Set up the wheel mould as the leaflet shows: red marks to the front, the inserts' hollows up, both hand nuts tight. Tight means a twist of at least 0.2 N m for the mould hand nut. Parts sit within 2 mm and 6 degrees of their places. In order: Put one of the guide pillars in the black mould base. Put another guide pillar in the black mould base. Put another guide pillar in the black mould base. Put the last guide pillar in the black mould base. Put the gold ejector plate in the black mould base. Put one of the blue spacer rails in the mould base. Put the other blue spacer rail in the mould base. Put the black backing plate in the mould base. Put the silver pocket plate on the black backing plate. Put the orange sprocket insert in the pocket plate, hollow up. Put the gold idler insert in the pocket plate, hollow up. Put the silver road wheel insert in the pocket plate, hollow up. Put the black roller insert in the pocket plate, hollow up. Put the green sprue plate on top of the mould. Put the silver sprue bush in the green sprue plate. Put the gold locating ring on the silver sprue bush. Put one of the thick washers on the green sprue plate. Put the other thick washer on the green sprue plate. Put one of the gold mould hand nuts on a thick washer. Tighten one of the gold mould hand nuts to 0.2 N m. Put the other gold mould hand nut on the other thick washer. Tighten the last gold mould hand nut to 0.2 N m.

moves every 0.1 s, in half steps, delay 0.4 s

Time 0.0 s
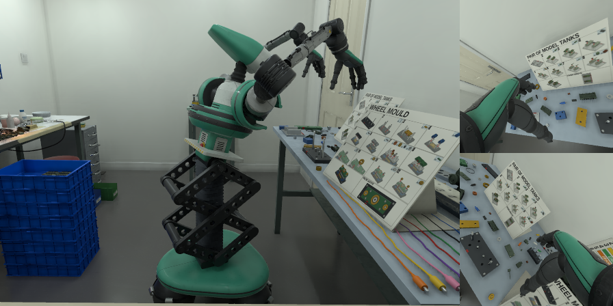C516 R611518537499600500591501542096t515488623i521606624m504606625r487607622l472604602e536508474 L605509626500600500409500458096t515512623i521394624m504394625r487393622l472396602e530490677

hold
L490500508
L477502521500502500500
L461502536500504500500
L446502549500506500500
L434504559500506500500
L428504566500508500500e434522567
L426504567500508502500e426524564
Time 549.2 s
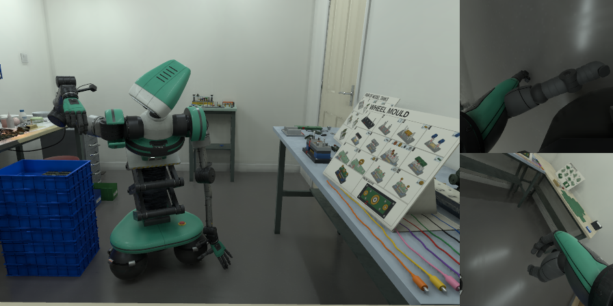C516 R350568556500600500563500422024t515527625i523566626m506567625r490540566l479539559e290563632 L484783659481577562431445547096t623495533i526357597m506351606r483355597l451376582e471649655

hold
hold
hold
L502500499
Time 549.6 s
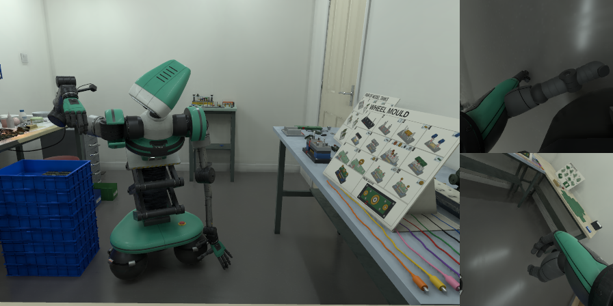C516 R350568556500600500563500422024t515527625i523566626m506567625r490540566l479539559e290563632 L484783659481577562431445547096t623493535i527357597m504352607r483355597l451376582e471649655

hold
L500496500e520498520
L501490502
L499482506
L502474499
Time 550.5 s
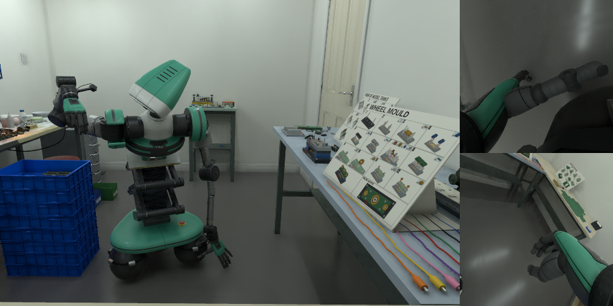C516 R350568556500600500563500422024t515527625i523566626m506567625r490540566l479539559e290564632 L484779659481576562431445547096t623494534i527357597m504352607r483355597l451376582e478647665

L500488500
hold
hold
hold
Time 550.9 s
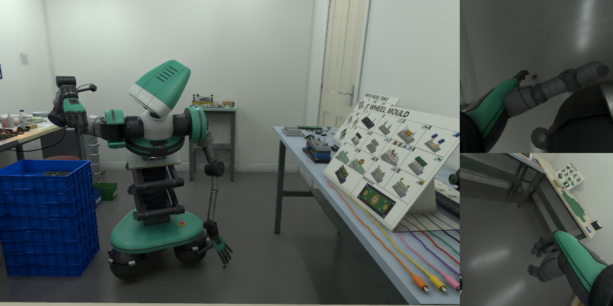C516 R350568556500600500563500422024t515527625i523566626m506567625r490540566l479539559e290564632 L484773659481577561431445547096t623494534i527357597m504352607r483355597l451376582e484644673

hold
L500498500
Lt499486515i506506506m501504505r496506507l500502503
Lt484455540i506508508r496509510l501506508
Lt455427550i504508508l502509510
Lt447432536l502508508
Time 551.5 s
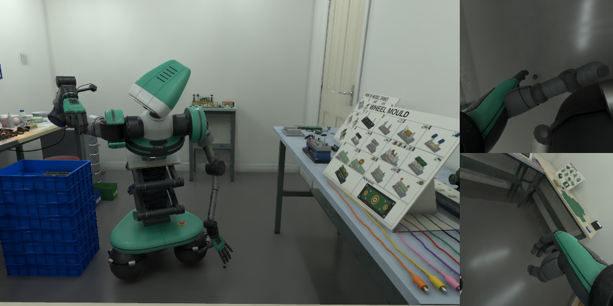C516 R350568556500600500563500422024t515527625i523566626m506567625r490540566l479539559e290564631 L484772659481576562431445547096t623494534i527357597m504352607r483355597l451376582e485643674

L500500500i500503503m501500500l500499499
Lt478481501i500505504m501503502r500503503l501502502
Lt493495500i501500500m500500499r500501500l500501501
Lm500500499r500500499
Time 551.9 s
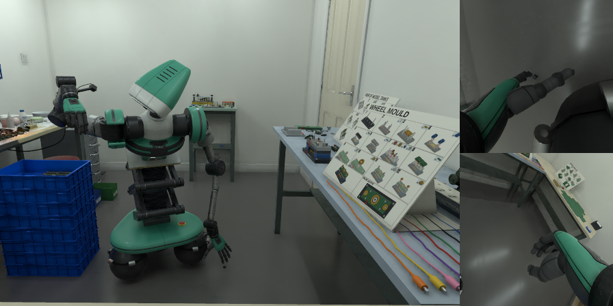C516 R350568556500600500563500422024t515527625i523566626m506567625r490540566l479539559e290564632 L484772659481576562431445547055t589430585i532365605m505356612r479364607l453385592e485643674

Li500497498
Lm500499500
hold
hold
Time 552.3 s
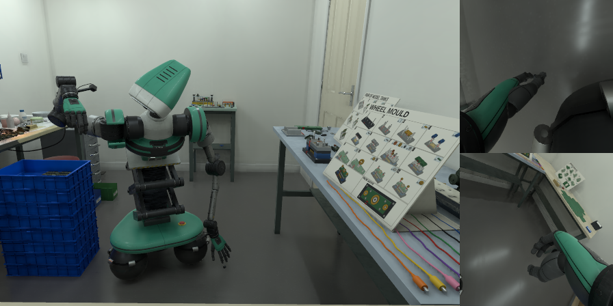C516 R350568556500600500563500422024t515527625i523566626m506567625r490540566l479539559e290564632 L484772659481576562431445547036t568412587i533367607m506357612r479366608l453386593e485643674

hold
Lt507505499r504492493l508494496
Lt509503492r504491491l507492493
Lt508503492r503492492
Lt521516493l501496496
Lt528527494
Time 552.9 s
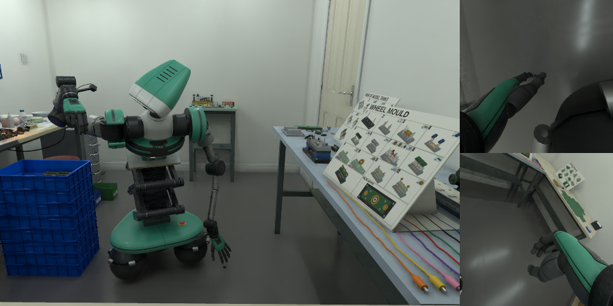C516 R350568556500600500563500422024t515527625i523566626m506567625r490540566l479539559e290564632 L484772659481576562431445547037t568413587i533365606m506356612r479365606l453385593e485643674

Lt526528493
Lt522530487l500497496
Lt517526483
Lt513526484
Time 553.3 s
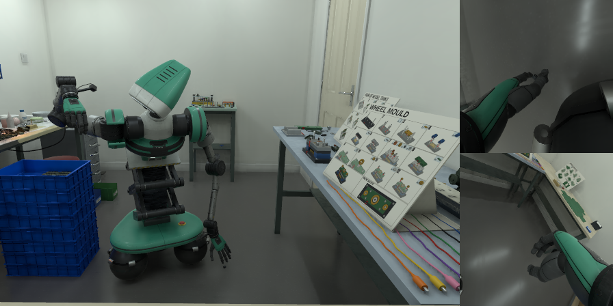C516 R350568556500600500563500422024t515527625i523566626m506567625r490540566l479539559e290564632 L484772659481576562431445547047t586423579i533365606m506356612r482355597l460379587e485643674

Lt510524482l499498497
Lt507522478
Lt504523479
Lt501520483m498502501
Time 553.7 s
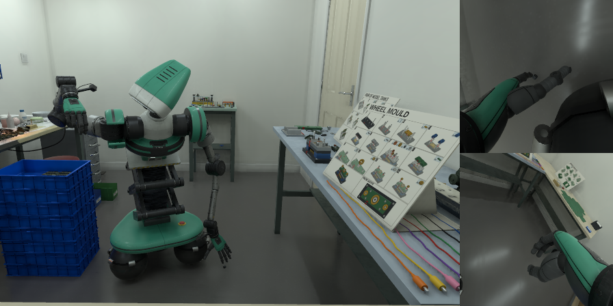C516 R350568556500600500563500422024t515527625i523566626m506567625r490540566l479539559e290564632 L484772659481576562431445547083t615458564i533365606m506356612r482355597l460377585e485643674

Lm498508506
Lm499508506
Lm500509506
Lt500501500
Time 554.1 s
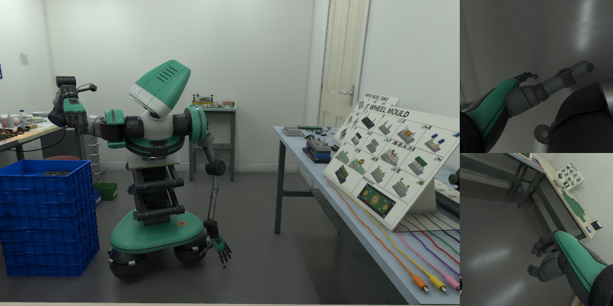C516 R350568556500600500563500422024t515527625i523566626m506567625r490540566l479539559e290564632 L484772659481576562431445547096t623486540i533365606m506356612r482355597l460377585e485643674

Lm500504502
Lm500504501
Lm500504501
Lm500504501
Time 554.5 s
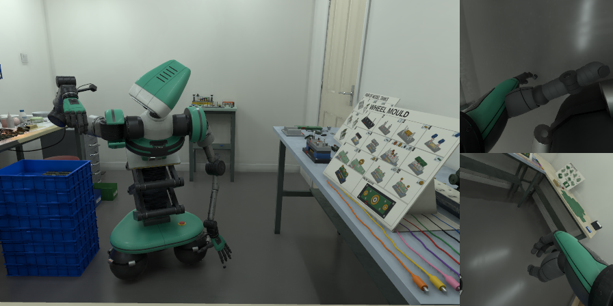C516 R350568556500600500563500422024t515527625i523566626m506567625r490540566l479539559e290564632 L484772659481576562431445547096t623496533i533365606m504366619r482355597l460376585e485643674

Lm500505501
Lm500505501
Lm500505501
hold
Lm500495498
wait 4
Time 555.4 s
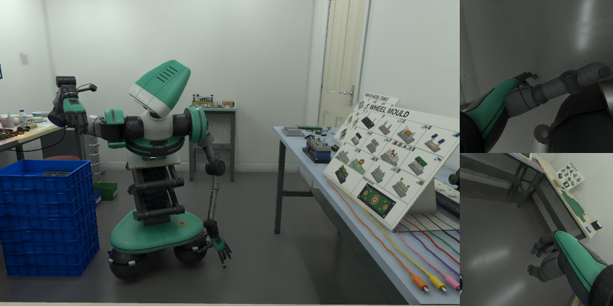C516 R350568556500600500563500422024t515527625i523566626m506567625r490540566l479539559e290564632 L484772659481576562431445547096t623496534i533365606m504378622r482355597l460376584e485643674

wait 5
Ll500499499 B498499500
B493496500
B490495500
B493497500
hold
